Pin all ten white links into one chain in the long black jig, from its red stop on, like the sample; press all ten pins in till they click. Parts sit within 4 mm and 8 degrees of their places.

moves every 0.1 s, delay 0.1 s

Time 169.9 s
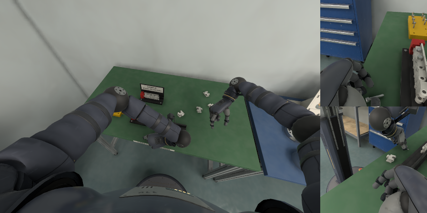C553 R579638323513582445403499477039t515509624i515584625m506544574r490540566l478539560e613578286 L491658319483583554595500531010t518471606i518435607m506456575r490460566l478461560e462581319 E507554

L501512499499501500500e497515494
L500510499e497512495
L500507499e499507497
L500504500
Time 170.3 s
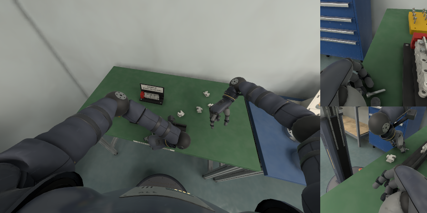C553 R579638323513582445403499477039t515509624i515584625m506544574r490540566l478539560e613578286 L492662318483583553595501530010t518471606i518435607m506456575r490460566l478461560e461586317 E507554

L500502500
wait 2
Lt499496501i500504501
hold
Li500505500
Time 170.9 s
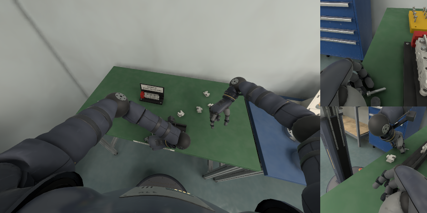C553 R579638323513582445403499477039t515509624i515584625m506544574r490540566l478539560e613578286 L492663318483583553595501530008t518469606i518437608m506456575r490460566l478461560e461587317 E507554

Lt500497500i501505500
Li501505500
Li500505500
Lt499498500i500505500
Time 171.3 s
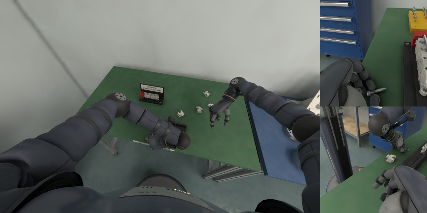C553 R579638323513582445403499477039t515509624i515584625m506544574r490540566l478539560e613578286 L492663318483583553595501530001t518465606i519443608m506456575r490460566l478461560e461587317 E507554

Lt499497500i500505500
Li500505500
Lt499497500
Lt499501499i500501499
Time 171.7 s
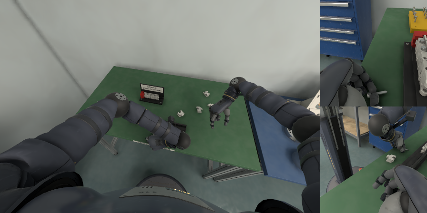C553 R579638323513582445403499477039t515509624i515584625m506544574r490540566l478539560e613578286 L492663318483583553595501530000t518463606i519447608m506456575r490460566l478461560e461587317 E507554

Lt500498498i501502498m500500498r500499498l501500498
Lm500500497r500500497
L500499500i500503499m500500497l501500497
L500496500i500503499m500500497r500500497
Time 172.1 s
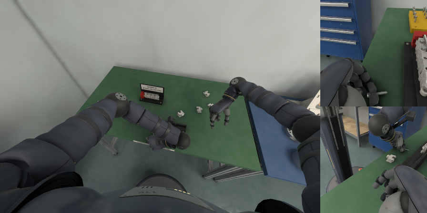C553 R579638323513582445403499477039t515509624i515584625m506544574r490540566l478539560e613578286 L492663318483583553595501530000t518463606i520448607m506456572r490460564l479461558e461587317 E507554

L500493501m500500497r500500497l500500497
L500491500t500498500i500502499m500500497
L500490500r500499498l500499498
L499489500
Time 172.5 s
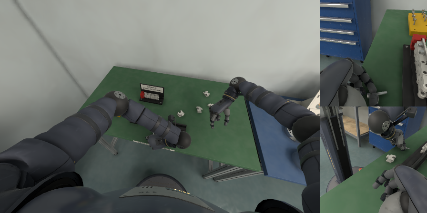C553 R579638323513582445403499477039t515509624i515584625m506544574r490540566l478539560e613578286 L492660318483583553595500530000t518464606i519448608m506456569r490460561l479461555e461585318 E507554

L499488500e500490504
L500490500e502490504
hold
hold
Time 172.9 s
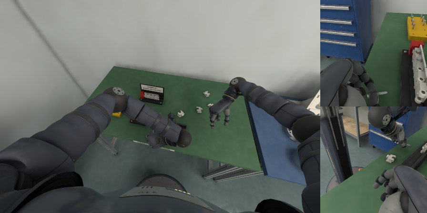C553 R579638323513582445403499477039t515509624i515584625m506544574r490540566l478539560e613578286 L492656318483583553595500530000t518463606i519448608m506456568r490459560l478460554e461582319 E507554

hold
Rt500504500i499495500 L500492502501497496500e497488505
Rt500510500 L500484504502494491500e491477510
Rt500505500i500495500 L501482511503490485500e481477511
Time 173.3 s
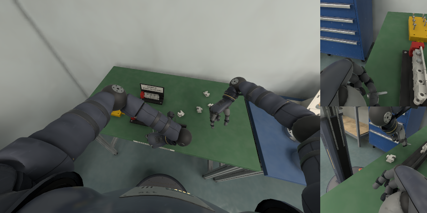C553 R579638323513582445403499477036t515511624i515582625m506544574r490540566l478539560e613578286 L492653319485583554594496533000t518463606i519448608m506456568r490459560l478460554e460580320 E507554

Rt500504500i500495500 L502483517504487481500
Rt500502500i500495500 L503484521504484479500
Rt500503500i500496500 L503486522504483479500
Rt500501500 L504487522504482479500
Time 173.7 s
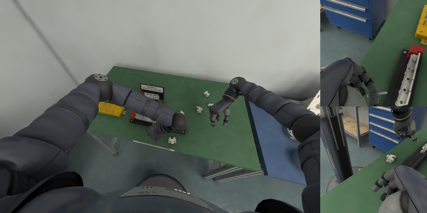C553 R579638323513582445403499477027t515517624i515576625m506544574r490540566l478539560e613578286 L494646326497582556581469550000t518463606i519448608m506456568r490459560l478460554e450571324 E507554

Rt501505499i501494499m500500499r500500498l501500499 L504487522504482479500
Rt500501500i500498500m499500500r500501500l501500500 L504489521504481480500
Rt501505500i501495500m500500499r500500499l500500499 L503491520504480480500
Rt500499501i500503501m500500501r500500501l500500501 L502492518504480480500e471507493
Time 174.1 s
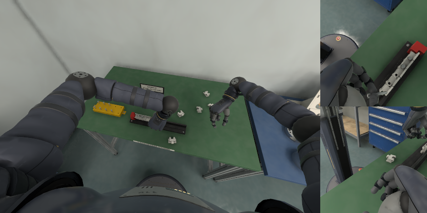C553 R579638323513582445403499477022t515520624i515572625m506544574r490540566l479539559e613578286 L496641335505579562551445566000t518463606i519448608m506456568r490459560l478460554e436569324 E507554

L501493516503480481500e471510491
Rm500500501 L500495513503480481500e474508491
R500498500t500499500 L500495512503479481500
R498490502502500500500 L500496511502479481500
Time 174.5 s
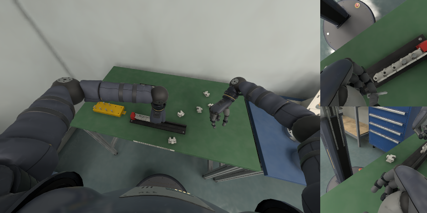C553 R579638323513582445403499477024t515520625i515574626m506544575r490540566l479539560e613578286 L496638342507574567511433573000t518463606i519448608m506456568r490459560l478460554e425572321 E507554

R494483505505501501500 L499497511502479481500
R480487511512503503500 L499498509502479481500
R467495516519504504500 L498499508502479482500
R460503517522504504500 L497500507502479481500
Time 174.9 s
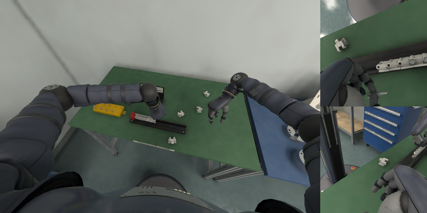C553 R573633327509589455402500480024t515519625i515574626m506544575r490540566l479539560e615576285 L496637347505570571469434568000t518463606i519448608m506456568r490459560l478460554e415576316 E507554

R457508518523505505500e504504493 L497500506502479481500
R457511518524505505500e503505494 L496500505502479481500
R458511518525505504500 L496500504502480480500
R458511517525505503500 L495500502503481480500
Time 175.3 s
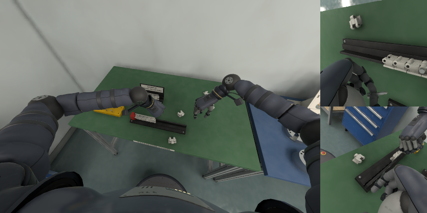C553 R555637336502599487401500486024t515519625i515574626m506544575r490540566l479539560e617577283 L494637350501568573432446550000t518463606i519448608m506456568r490459560l478460554e406581309 E507554

R457511517524504503500 L493500500503481479500
R457512517525504503500 L491500497503482478500
R457512517525505502500 L488501494503483478500t501497499i500503499
R456512517525505502500 L485501489503484477500t501496498m500500499
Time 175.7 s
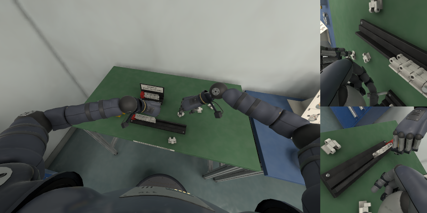C553 R537642345499597523400500492024t515519625i515574626m506544575r490540566l479539560e615582282 L491636349501565576408471526000t518463606i519448608m506456568r490459560l478460554e396588298 E507554

R456513518525505502500 L483502485504486476500r500499499
R455514517525504501500 L482506484504490477500i501503498m500500499
R455514517524504500500 L483511485503494480500m500500499l500500499
R459513516522504500500 L489515490502497487500
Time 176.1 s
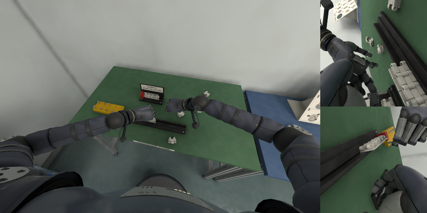C553 R518646354500583555400500499024t515519625i515574626m506544575r490540566l479539560e607591284 L484638344508560579400503508000t518463606i519448608m507456567r490458560l478460554e386595278 E507554

R465512514520504500500 L496517496501499494500
R476509510516503500500 L500511500t501497499
R487507506511502500500 L501504500501500500500
R495504503506501500500 Lm500500501l501500501
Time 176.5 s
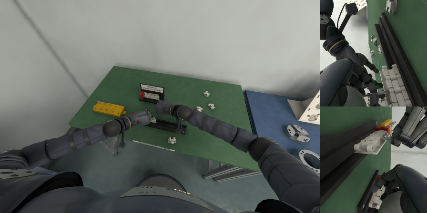C553 R505650360503567574400500504024t515520625i515574626m506544575r490540566l479539560e594606281 L483643342512558580401512507000t518463606i520448608m507456567r490458559l478460554e385599268 E507554

Lr500500501
R500500500
hold
hold
L500500502501500501500
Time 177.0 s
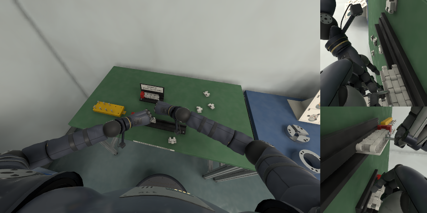C553 R504650360503565576400500505024t515520625i515574626m506544575r490540566l479539560e591609279 L483643342512558581401512507000t518463606i520448608m507456568r490458560l479460554e385600268 E507554

L500500503503500501500
L500501503
L499502501
L500502500
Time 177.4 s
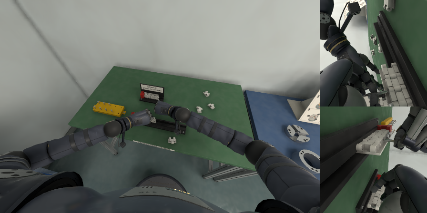C553 R504650360503565576400500505024t515519625i515574626m506544575r490540566l479539560e591609279 L482643343512556582401510507000t518463606i520448608m507456568r490458560l479460555e386601267 E507554

L500503500
L500503500
L500502500
hold
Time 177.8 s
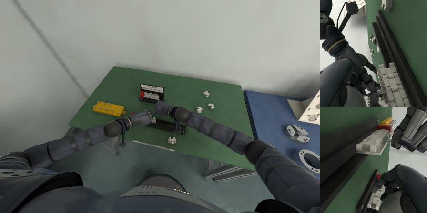C553 R504650360503565576400500505024t515520625i515574626m506544575r490540566l479539560e591609279 L482645343512556582401510507000t519463606i520448608m507456568r490458560l479460555e386601267 E507554

hold
L500502499
L500503499
L500503500
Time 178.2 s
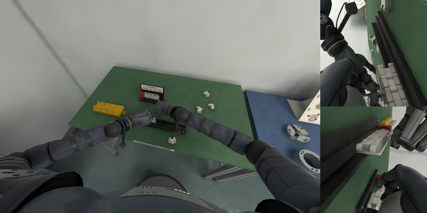C553 R504650360503565576400500505024t515520625i515574626m506544575r490540566l479539560e591609279 L482645343512556582401511507000t519463606i520448608m507456568r490458560l479460555e386602267 E507554

L500503500
L500502500
hold
hold
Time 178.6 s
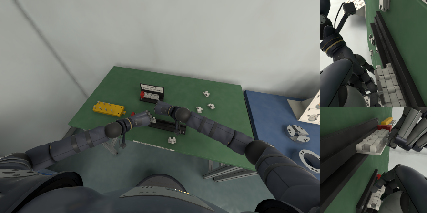C553 R504650360503565576400500505024t515520625i515574626m506544575r490540566l479539560e591609279 L482646343512556582401511507000t519463606i520448608m507456568r490458560l479460554e386602266 E507554

hold
L500499500t500499499i500501499
Lt500501500i500499500
L500499500t500502500i500498500
L500496497t500504500i500497500
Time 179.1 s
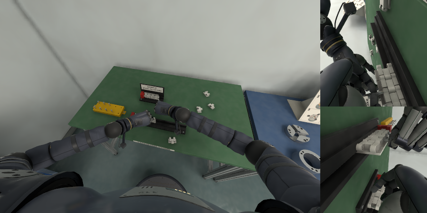C553 R504650360503565576400500505024t515520625i515574626m506544575r490540566l479539560e591609279 L482646343512556582401511507000t519464606i520448608m507456568r490458560l479460555e386602267 E507554

L500492495t500505500i500495500
L499485493t499511500i498486500m500500503r500500502l500500502
L499477493t499508500m500500505r500502503l500501503
L499469495t499504500m500500505r500502503l500502503
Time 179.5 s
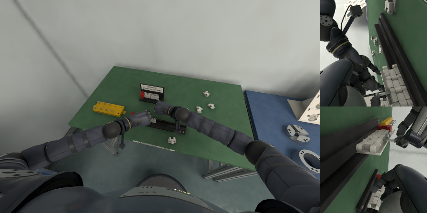C553 R504650360503565576400500505024t515520625i515574626m506544575r490540566l479539560e591609279 L482641341512556582401511507010t518472606i519438608m507456569r490458561l479460556e385600266 E507554

L500466497i499497499r500501503l500501503
L500477499m500500502
Lr500500502
hold
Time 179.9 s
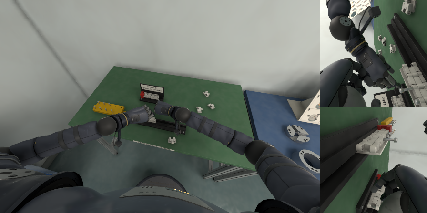C553 R504650360503565576400500505024t515520625i515574626m506544575r490540566l479539560e591609279 L482630340512556582401510507014t517473606i517433607m507456574r490460565l478461559e381595269 E507554

L500500500
R500498499t500497500i500503500
R502490499499501500500t500494500i500506500
R508482500498502500500
R525483509498504499500
